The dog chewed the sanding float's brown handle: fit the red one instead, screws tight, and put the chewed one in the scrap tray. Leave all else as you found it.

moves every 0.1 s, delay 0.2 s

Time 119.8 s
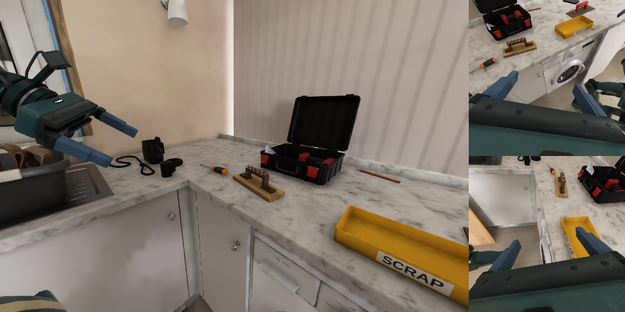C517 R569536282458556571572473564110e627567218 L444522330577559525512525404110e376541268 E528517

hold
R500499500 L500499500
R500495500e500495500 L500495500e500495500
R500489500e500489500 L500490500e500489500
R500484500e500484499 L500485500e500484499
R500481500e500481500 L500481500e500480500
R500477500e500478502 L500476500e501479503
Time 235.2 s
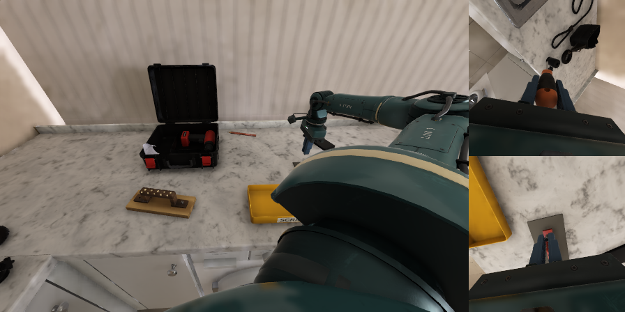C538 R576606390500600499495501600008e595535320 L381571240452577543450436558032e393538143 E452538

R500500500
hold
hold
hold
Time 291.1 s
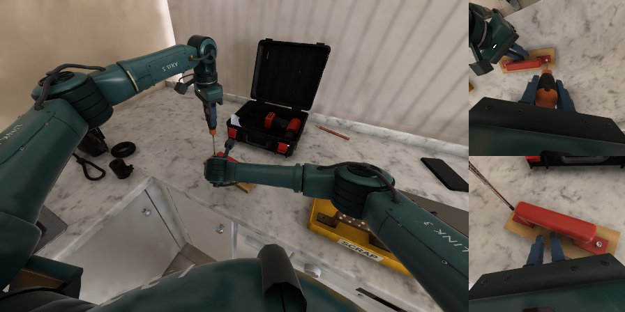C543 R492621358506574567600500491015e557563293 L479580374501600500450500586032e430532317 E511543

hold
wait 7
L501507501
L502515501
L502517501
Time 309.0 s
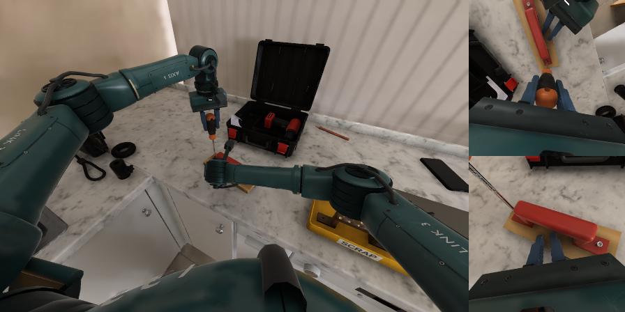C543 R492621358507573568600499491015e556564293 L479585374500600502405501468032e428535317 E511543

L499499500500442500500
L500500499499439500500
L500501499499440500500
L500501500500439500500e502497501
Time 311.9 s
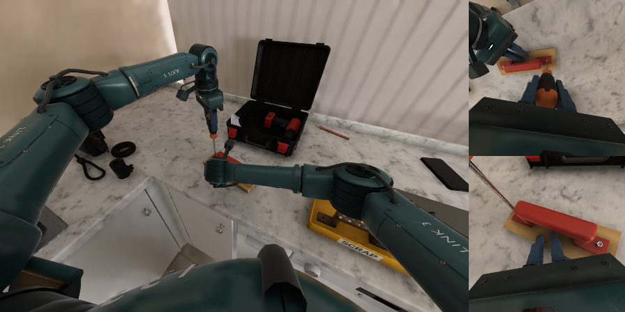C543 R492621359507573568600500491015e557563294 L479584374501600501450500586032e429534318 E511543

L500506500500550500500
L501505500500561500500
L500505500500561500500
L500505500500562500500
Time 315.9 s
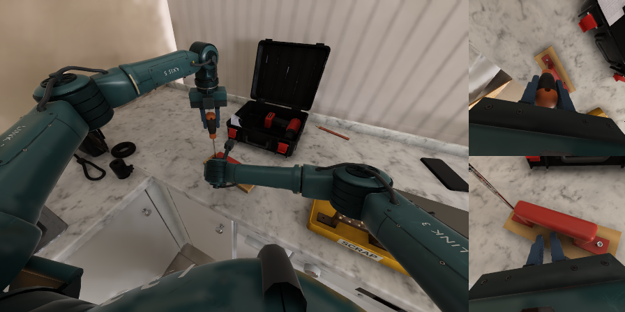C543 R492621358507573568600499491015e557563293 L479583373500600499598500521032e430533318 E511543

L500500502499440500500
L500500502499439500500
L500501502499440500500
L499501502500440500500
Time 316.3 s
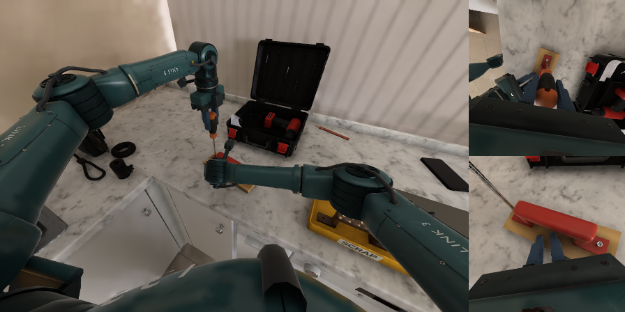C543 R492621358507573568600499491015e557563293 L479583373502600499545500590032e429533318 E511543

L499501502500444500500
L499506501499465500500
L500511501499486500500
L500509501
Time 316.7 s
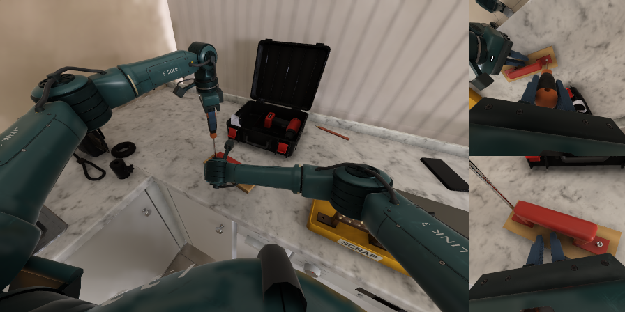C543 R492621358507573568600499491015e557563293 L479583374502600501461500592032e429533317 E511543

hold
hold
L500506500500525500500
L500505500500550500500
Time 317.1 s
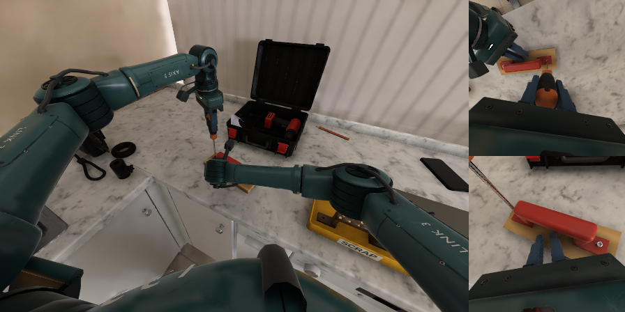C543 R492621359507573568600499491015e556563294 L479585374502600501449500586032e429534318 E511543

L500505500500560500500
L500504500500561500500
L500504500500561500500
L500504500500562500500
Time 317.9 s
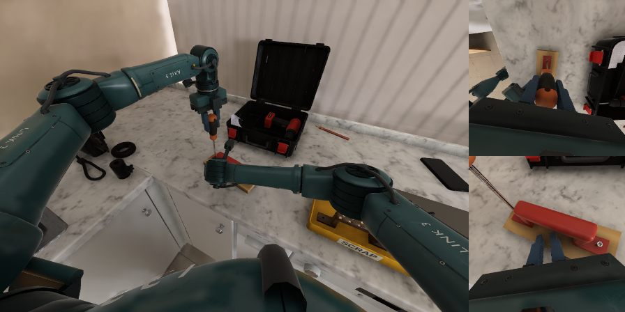C543 R492621359507573568600499491015e556563294 L479585374500600499581500559032e430535318 E511543

L500505501500562500500
L500505501500561500500
L499505500500562499500
L499504500500562499500
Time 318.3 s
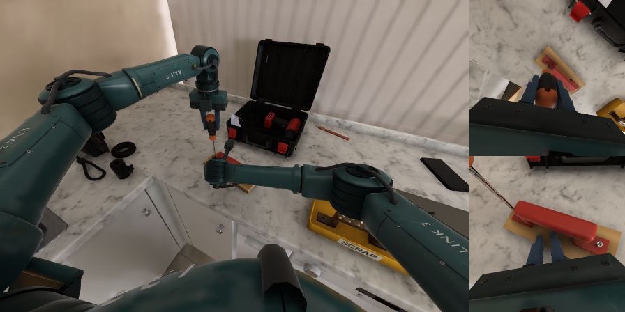C543 R492621359507573568600499491015e557563294 L479585373499600499597501474032e430535318 E511543

L500505501499562500500
L500505501499562500500
L500505501499562500500e497497498
L499504500499561499500e496499499
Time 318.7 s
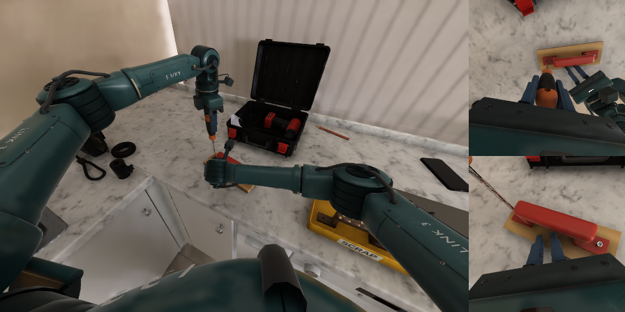C543 R492621359507573568600499491015e557563294 L479585374498600500529501404032e430535318 E511543

L499505501499562500500e496501498
L499505501499561500500
L499504501499561500500
L499504502499558500500
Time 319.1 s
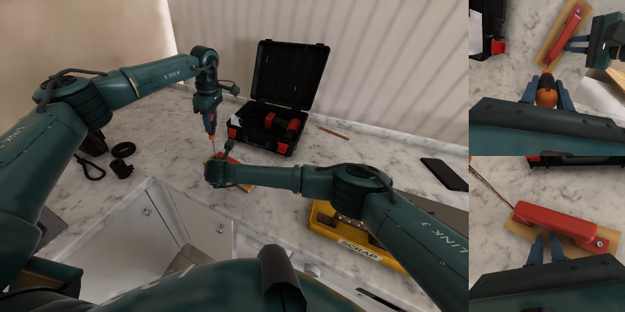C543 R492621359507573568600499491015e557563294 L479585374499600502453501412032e429534318 E511543

L500499501500536501500
L500495500500510501500
L499493500499478501500
L499496500499453500500
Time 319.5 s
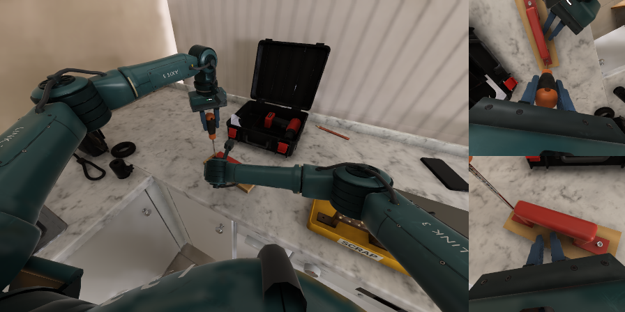C543 R492621358507573568600499491015e557563293 L479584374500600502405501468032e428533317 E511543

L500499500500443500500
L500500500500440500500
L500501500500440500500
L500501499500440500500
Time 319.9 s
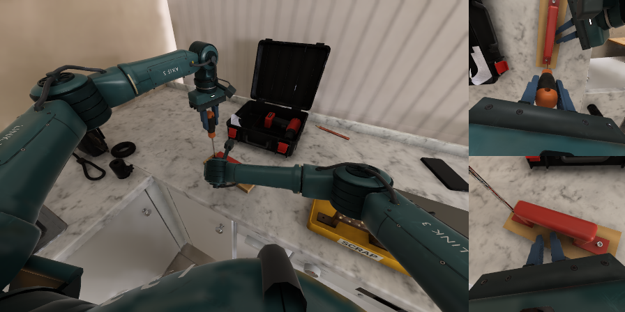C543 R492621358507573568600499491015e557563293 L478583374499600501437500422032e429533317 E511543

L500501499499439500500
L500500500499439500500
L501500500500439500500
L501501500500439500500
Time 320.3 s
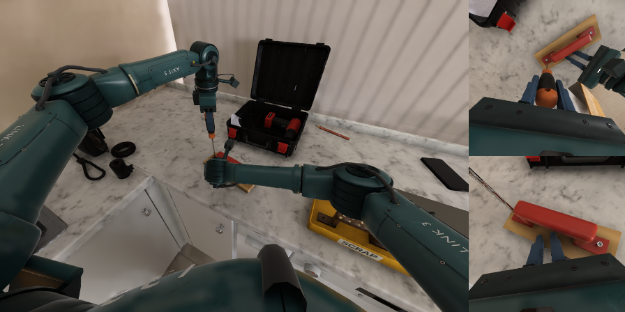C543 R492621358507573568600499491015e557563293 L478583373498600500520500402032e429533318 E511543

L501501501500439500500
L501500501500440500500
L502500501500440500500
L501500501499440500500
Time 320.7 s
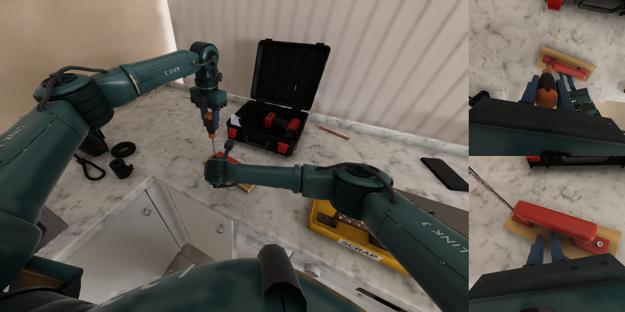C543 R492621358507573568600499491015e557563293 L479583373499600499590500456032e430533318 E511543

L501501501499440500500
L501501502500440500500
L500500502500440500500
L500500502499439500500e499495499
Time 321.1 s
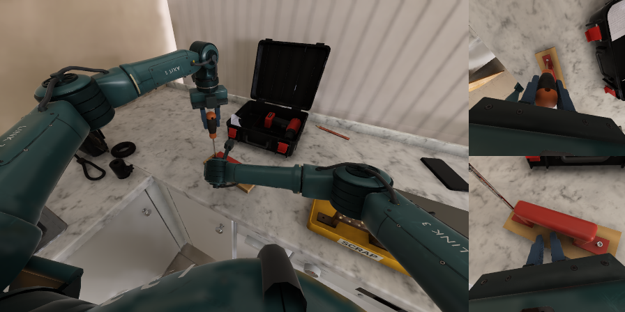C543 R492621358507573568600499491015e557563293 L479583373500600498591500542032e430533318 E511543

L500500502499439500500
L500500502500439500500
L499500502500440500500
L498501502499443500500
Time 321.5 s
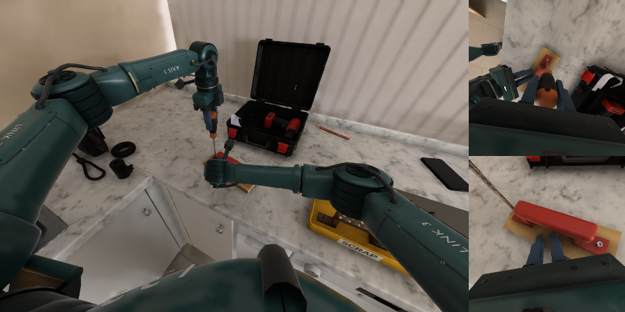C543 R492621358507573568600499491015e557563293 L480583374501600499524500597032e430532318 E511543

L499506502499464500500
L500511501500486500500
L500509500
hold
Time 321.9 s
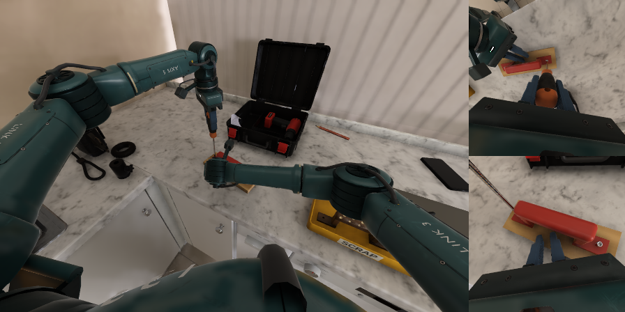C543 R492621358507573568600499491015e557563293 L479583374501600500451500587032e429532317 E511543

hold
hold
L500505501500526500500
L500505500500551500500
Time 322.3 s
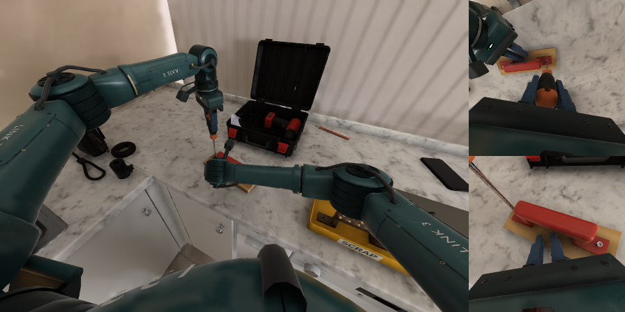C543 R492621359507573568600500491015e557563294 L479584374502600501449500586032e429533318 E511543

L501504500500560500500
L501504500500560500500
L500504500500561500500
L500504500500562500500
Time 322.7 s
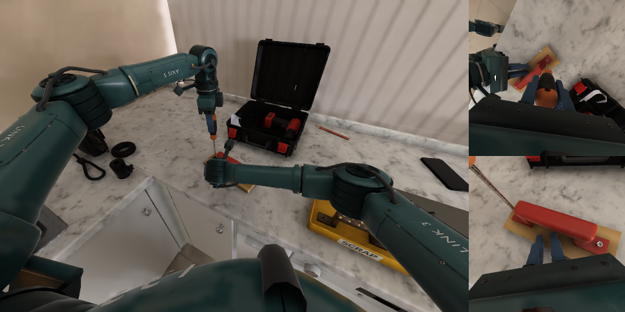C543 R492621359507573568600499491015e557563294 L479585374502600500515500599032e429533318 E511543

L499504500500561500500
L499504500500562499500
L499504500500561499500
L500504500500561500500
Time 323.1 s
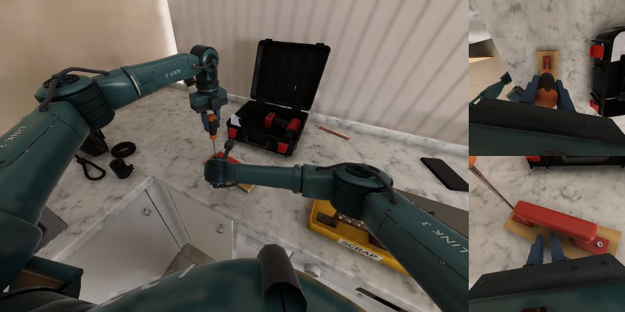C543 R492621359507573568600500491015e557563294 L479585373500600499587500549032e430534318 E511543

L500504501500562500500
L500504501500561500500
L500504500500561499500
L500504500500561499500
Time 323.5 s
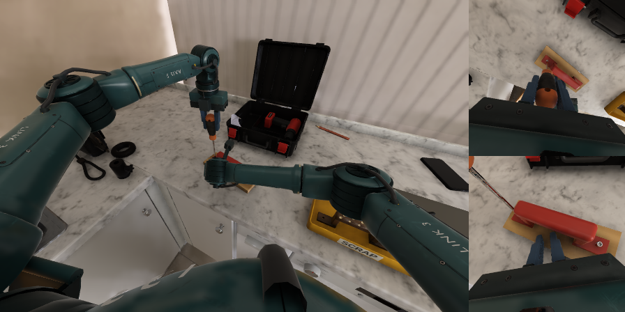C543 R492621359507573568600500491015e557563294 L479585373499600499593501463032e430534318 E511543

L500504501499561500500
L500504501499562500500
L499504500499561499500
L499504500499561499500
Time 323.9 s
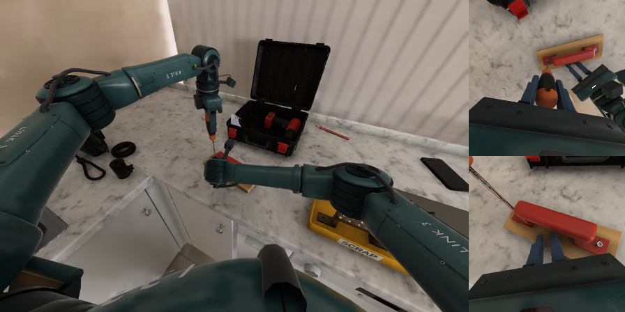C543 R492621359507573568600499491015e557563294 L479585374497600500529501404032e430534318 E511543

L499504501499562500500
L500504501499562500500
L500504501499562500500
L500503501500557500500
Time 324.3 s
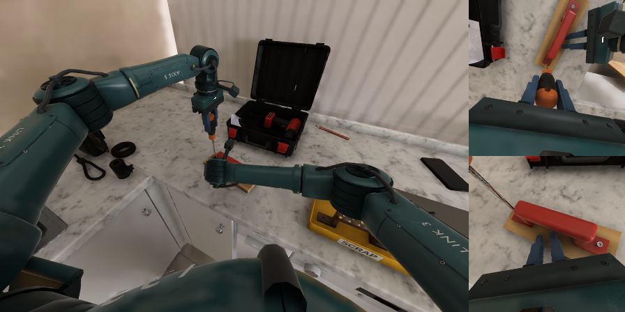C543 R492621359507573568600500491015e557563294 L479585374499600502443501418032e429534318 E511543

L500499501500537501500
L499494501499510501500
L499493500499478500500e501493500
L500496500500454500500e500494499
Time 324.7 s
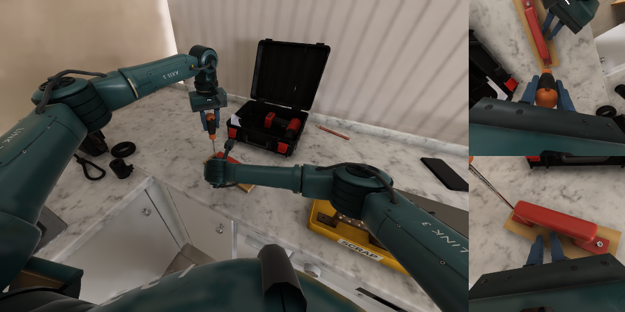C543 R492621358507573568600499491015e557563293 L479584374500600502405500468032e428534317 E511543

L500499500500442500500
L500501499499440500500
L500501499499440500500
L500501500500440500500
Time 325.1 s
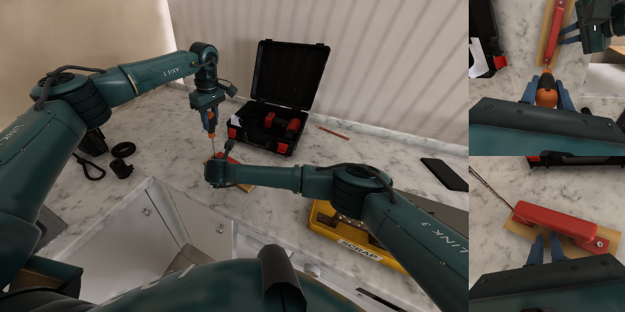C543 R492621358507573568600499491015e556563293 L478583374498600501446500416032e429533317 E511543

L500500500500440500500
L500500500500440500500
L501501500499440500500
L501501500499440500500
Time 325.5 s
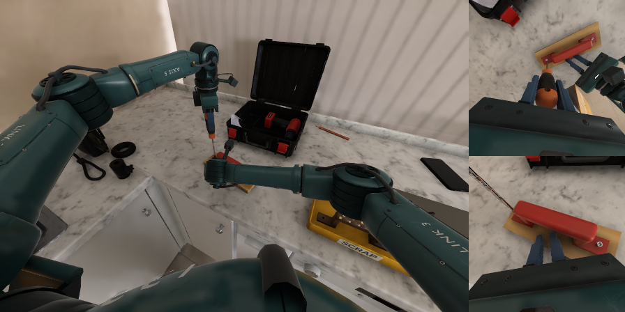C543 R492621358507573568600499491015e557563293 L479583373498600500542500409032e429533318 E511543

L501500500500440500500
L501500501500439500500
L501500501500440500500
L501501501499439500500
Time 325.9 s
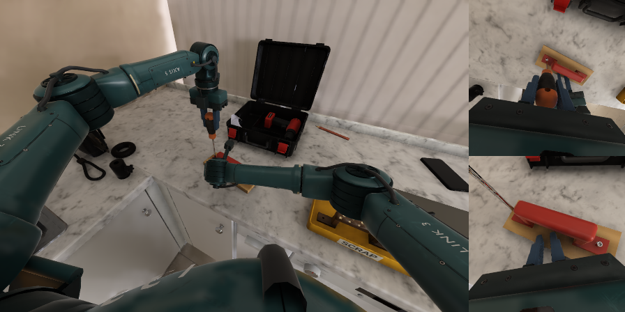C543 R492621358507573568600499491015e556563293 L479583373499600499594500465032e430533318 E511543

L501501501499439500500
L501500502499439500500
L501500502500440500500
L500500502500439500500e497497499
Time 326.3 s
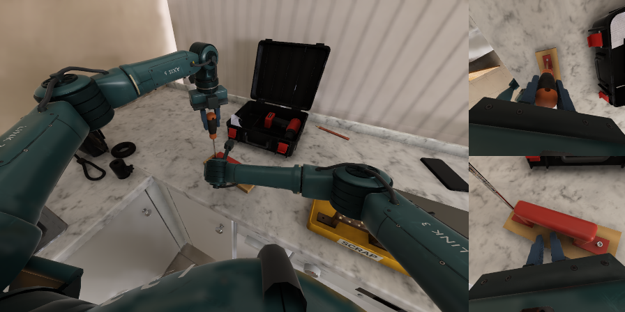C543 R492621358507573568600499491015e557563293 L479583373501600498579500561032e430533318 E511543

L499500502499440500500
L499500502499440500500
L500501502499440500500
L499502502500444500500
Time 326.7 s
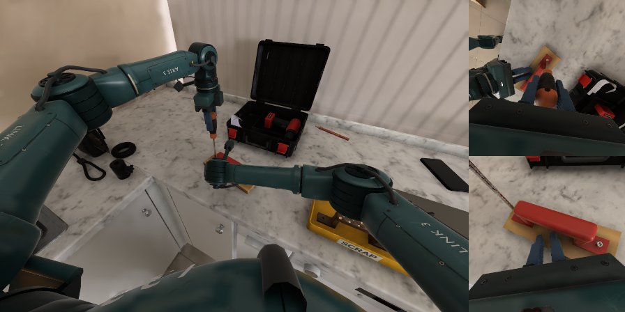C543 R492621358507573568600499491015e556564293 L479583374502600500513500599032e429533318 E511543

L499506502500464500500
L500511501
L501509501499498500500
L500505501
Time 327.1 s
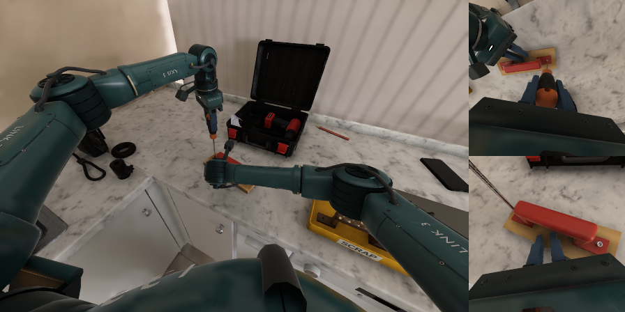C543 R492621358507573568600499491015e556564293 L479585374502600501450500587032e429534318 E511543

hold
hold
L500505500500523500500
L500505500500546500500
L500504500500555500500
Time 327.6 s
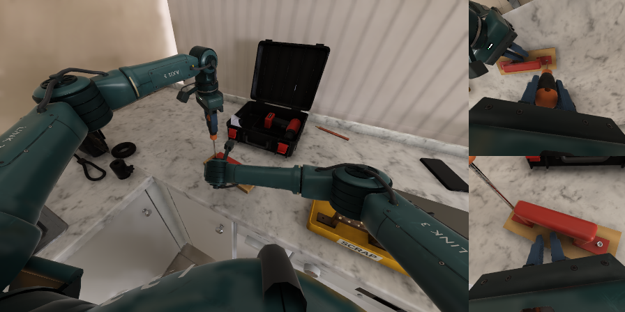C543 R492621359507573568600499491015e556564294 L479585374502600501449500586032e429534318 E511543

L501504500500556500500
L500504499500556500500
L500504499500556499500
L500504499500555499500
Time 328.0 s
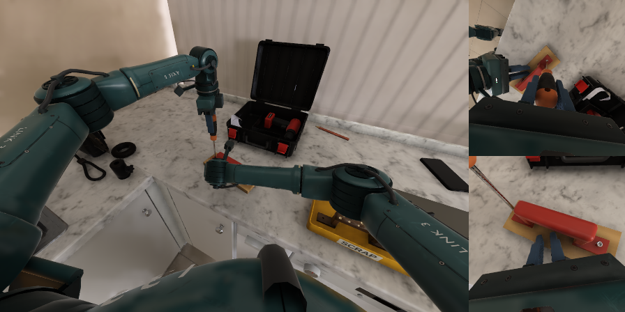C543 R492621359507573568600499491015e556564294 L479585374501600500520500598032e429534318 E511543

L500504499500556499500
L500504499500557500500
L500504500499556500500
L499504500499556500500
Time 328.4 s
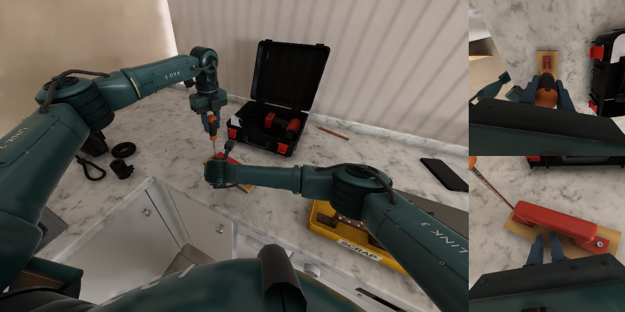C543 R492621359507573568600499491015e556564293 L479585373501600499585500552032e429535318 E511543

L499504500499556499500
L499504500499556499500
L499504500499556500500
L499504500499557500500
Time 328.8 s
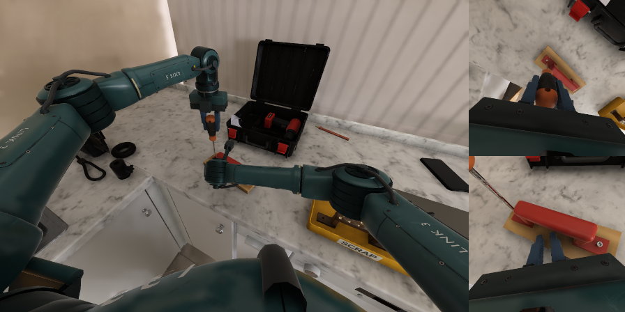C543 R492621359507573568600499491015e556564293 L479585373499600499596501473032e430535318 E511543

L499504500499557500500
L498504500499557500500
L499504501499556500500
L499504501499557500500
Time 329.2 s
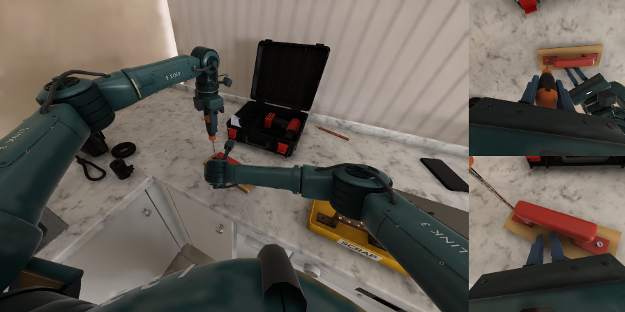C543 R492621359507573568600499491015e556564293 L479585373498600500537501407032e429535318 E511543

L499504501499553501500
L499504501499535501500
L499504500499515501500
hold
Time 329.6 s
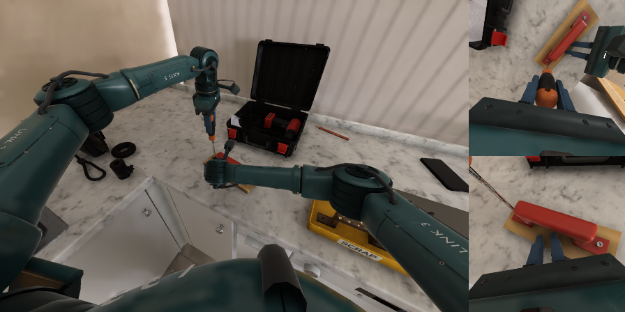C543 R492621359507573568600500491015e556564293 L478585374499600501470501405032e429535318 E511543

hold
L499503500499498501500
L499499500499492501500
L499482500499484500500e504487501
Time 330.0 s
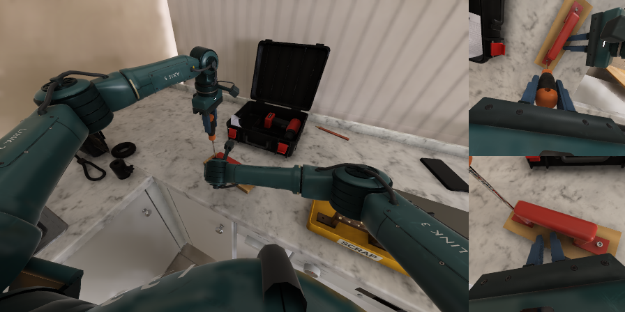C543 R492621359507573568600500491015e556564293 L478585374499600502460501408032e429535318 E511543

L500463499499476500500
L502459498499463500500
L505467497499452500500
L511479492500447500500
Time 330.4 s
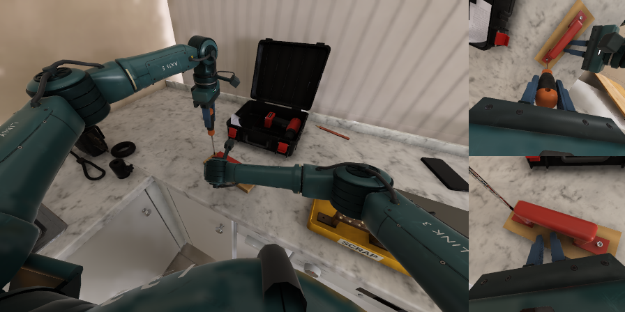C543 R492621358507573568600499491015e557563293 L478577373498600500482500402032e430530317 E511543

L518489487500446500500
L523496483500446500500
L526499480500446500500
L527500479500445500500
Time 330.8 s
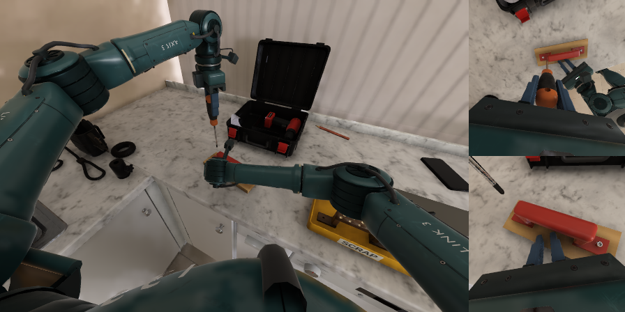C543 R492621358507573568600499491015e557563294 L483567370499600500554500416032e432525317 E511543

L527500480499446499500
L527501479499445499500
L527501479499445500500
L528501479499445500500
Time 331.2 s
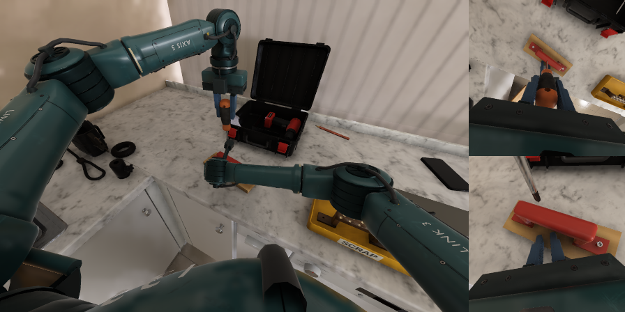C543 R492621358507573568600499491015e557563294 L494566361500600499598500481032e435524317 E511543

L526501480499445500500
L522504483499445500500
L517509487499445500500
L510515493499446500500
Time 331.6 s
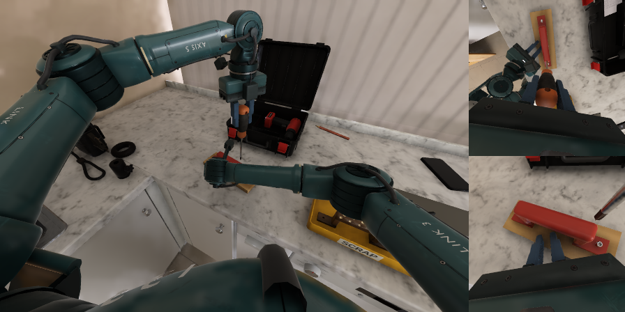C543 R492621358507573568600499491015e557563294 L506567352501600499582500557032e440522318 E511543

L504520498499448500500
L501523501500462500500
L500522502500478499500
L499513501500491499500
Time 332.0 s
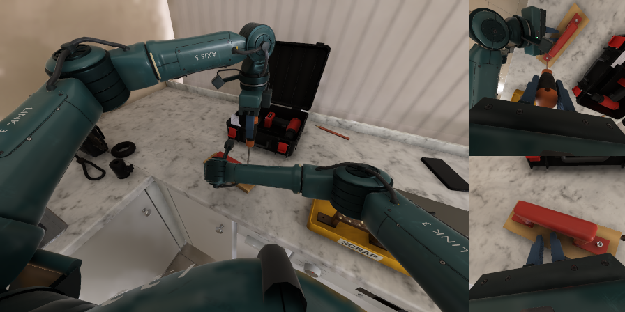C543 R492621358507573568600500491015e557563294 L511572348501600499517500599032e442523318 E511543

L499505501500497500500
hold
hold
hold
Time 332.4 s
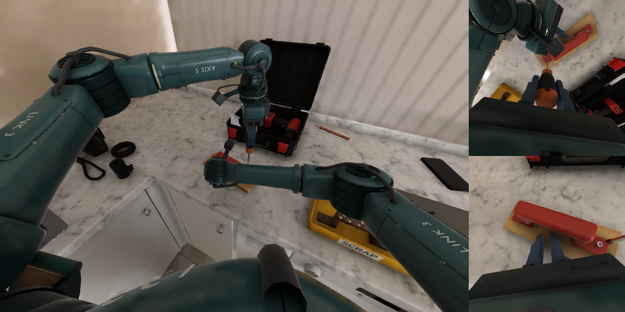C543 R492621358507573568600499491015e557563293 L511578348502600500496500600032e441526318 E511543

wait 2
L501507501
L501514501
L501516501
L500512502
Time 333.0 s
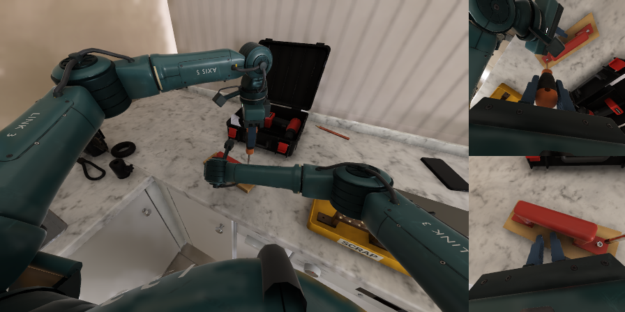C543 R492621358507573568600499491015e557563294 L511580348502600500496500600032e441526318 E511543

L500508501
L500505501
hold
hold
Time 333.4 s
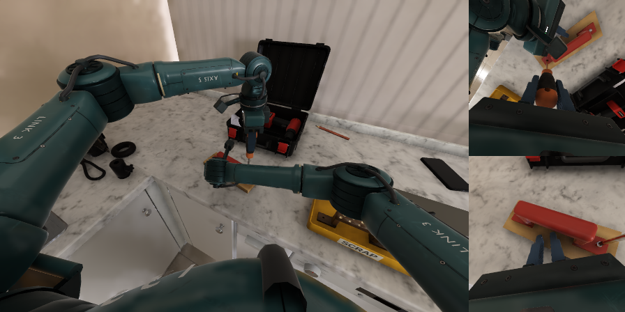C543 R492621359507573568600499491015e557563294 L512583348502600500496500600032e442529319 E511543

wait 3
L500505501500524499500
L500505500500549499500
L500505500500560500500
L500504500500561500500
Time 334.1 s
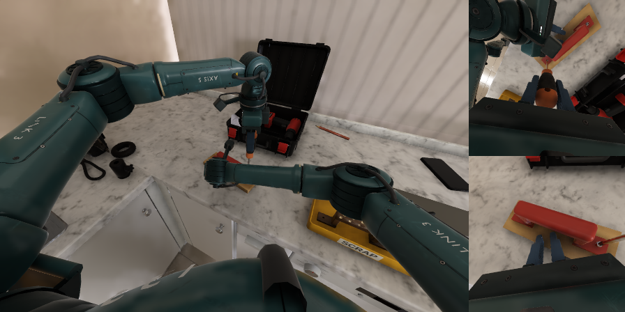C543 R492621359507573568600499491015e557563294 L512584348502600500520500598032e441529319 E511543

L500504500500561499500e499501500
L499504500500561499500
L499504500500560500500
L500504501500562500500
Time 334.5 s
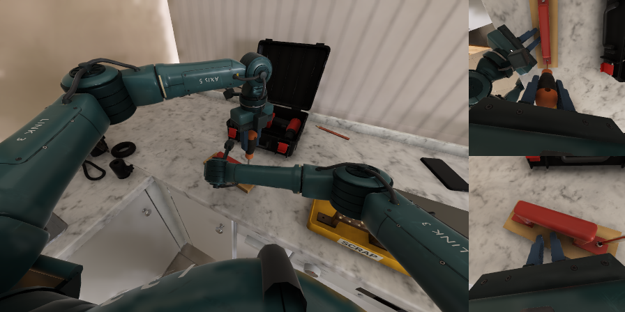C543 R492621359507573568600499491015e557563294 L511584348501600498589500546032e442530319 E511543

L500504501499562500500
L499504501499561500500
L499504500500561499500
L499504500500560499500
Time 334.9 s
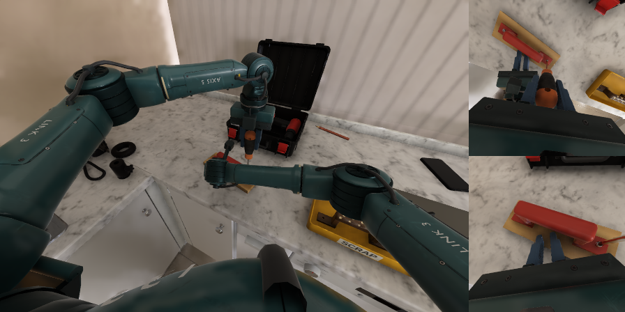C543 R492621359507573568600500491015e557563294 L511584348499600498591501459032e443531319 E511543

L500504501500561500500
L500504501499561500500
L500504501499561500500
L499504501499562500500
